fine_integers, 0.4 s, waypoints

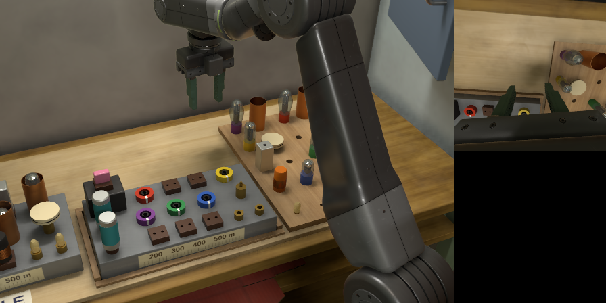R 652 0 962, 0 0 -100, 4 -100 0, 51. Base. Camera -268 468 1575, 70 -40 -59, -49 -87 1
65207,45,96216,-31367,-551,-34,5057,0,0,0

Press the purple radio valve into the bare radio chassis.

68785,-9419,94350,-30190,-8647,27,5057,-3,3,0
